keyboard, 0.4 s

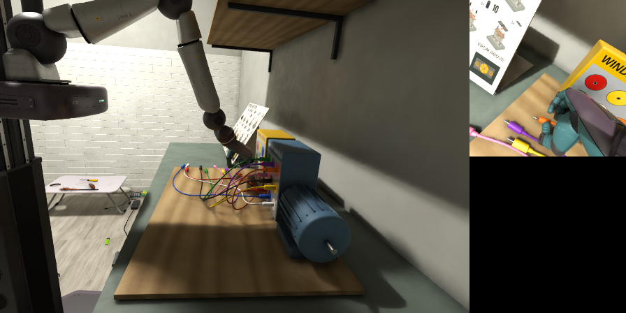R 33 296 909, -5 98 20, 97 0 25, 9, tips 18 30 106, 18 64 108, 6 43 74, -10 41 66, -22 39 60. Base. Camera 1154, 2 26 97, 100 -6 0

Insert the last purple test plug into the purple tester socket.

> d1 f23 w6 e2
